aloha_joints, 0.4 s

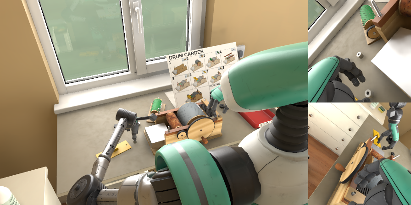R joints 56 48 -49 93 97 -82 -55, 476 -166 989, -1 -1 -100, 0 100 -1, 34, tips 15 22 125, 23 71 125, 6 71 126, -10 40 66, -22 39 60. L joints 44 44 -47 93 43 -61 22, 570 204 896, 0 3 -100, -96 27 1, 30, tips 15 -25 124, 23 -69 125, 6 -69 125, -10 -40 66, -21 -39 60. Torso joints 316. Base. Camera -215 330 1655, 77 -23 -59, -32 -95 -5
[0.771, 0.762, -0.829, 1.620, 0.747, -1.066, 0.382, 0.31, 0.015, -0.025, 0.124, 0.023, -0.069, 0.125, 0.006, -0.069, 0.125, -0.010, -0.040, 0.066, -0.021, -0.039, 0.060, 0.985, 0.842, -0.852, 1.621, 1.691, -1.423, -0.965, 0.35, 0.015, 0.022, 0.125, 0.023, 0.071, 0.125, 0.006, 0.071, 0.126, -0.010, 0.040, 0.066, -0.022, 0.039, 0.060, 0.316, 0.000, 0.000, 0.000]

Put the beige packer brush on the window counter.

[0.771, 0.762, -0.829, 1.620, 0.747, -1.066, 0.382, 0.31, 0.015, -0.025, 0.124, 0.023, -0.069, 0.125, 0.006, -0.069, 0.125, -0.010, -0.040, 0.065, -0.021, -0.039, 0.060, 0.967, 0.842, -0.856, 1.618, 1.684, -1.407, -0.977, 0.36, 0.015, 0.022, 0.125, 0.023, 0.071, 0.126, 0.006, 0.071, 0.126, -0.010, 0.040, 0.066, -0.021, 0.039, 0.060, 0.316, 0.000, 0.000, 0.000]
